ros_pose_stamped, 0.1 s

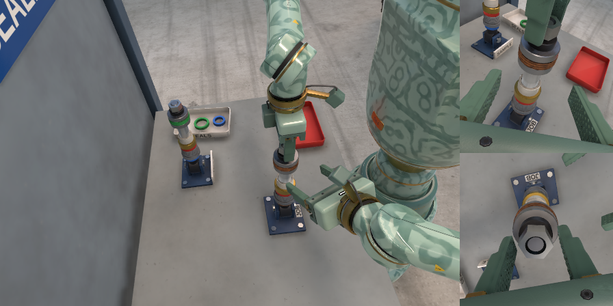R 438 124 1060, -1 1 -100, 7 100 1, 46. L 411 198 1030, 30 -86 -43, -95 -33 0, 74. Base. Camera 564 537 1562, -1 -65 -76, -98 15 -12
right_pose: {position: {x: 0.4381, y: 0.1240, z: 1.0601}, orientation: {x: -0.036, y: -0.999, z: -0.003, w: 0.006}}
right_gripper: {position: 0.0461}
left_pose: {position: {x: 0.4106, y: 0.1982, z: 1.0301}, orientation: {x: 0.687, y: -0.490, z: 0.437, w: 0.310}}
left_gripper: {position: 0.0740}
base: {forward: 0.0000, left: 0.0000, turn_left: 0.000}

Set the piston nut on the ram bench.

right_pose: {position: {x: 0.4375, y: 0.1244, z: 1.0607}, orientation: {x: -0.281, y: -0.960, z: 0.000, w: 0.005}}
left_pose: {position: {x: 0.4106, y: 0.1981, z: 1.0301}, orientation: {x: 0.687, y: -0.490, z: 0.437, w: 0.310}}
